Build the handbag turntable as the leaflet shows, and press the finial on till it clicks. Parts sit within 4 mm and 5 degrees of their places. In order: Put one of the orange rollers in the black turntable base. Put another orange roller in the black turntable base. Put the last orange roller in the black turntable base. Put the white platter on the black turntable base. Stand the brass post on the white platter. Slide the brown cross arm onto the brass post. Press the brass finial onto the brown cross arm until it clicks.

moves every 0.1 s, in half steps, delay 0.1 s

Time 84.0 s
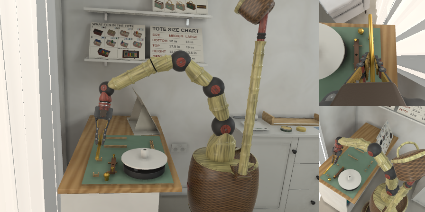C515 R431641588494594468402489486015e532534612

R560424495535488516500
R572430496545484519500
R580440494551482521500
R582450495553482521500
R582456497553482523500
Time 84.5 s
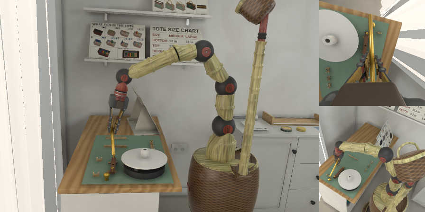C515 R451621586476597508409480464015e564518604

R582456497553480523500
R582456497553480521500
R582456497553482521500
R582458497553482523500
R580456494553482523500
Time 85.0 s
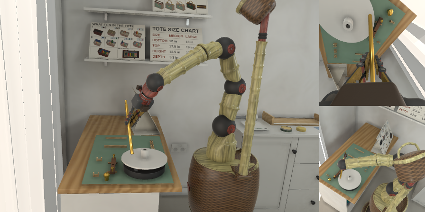C515 R470611584454578542420484442015e584515605

R578456494549482521500
R572460496547484519500
R560470497541488516500
R546484499531490514500
R532502500522494509500
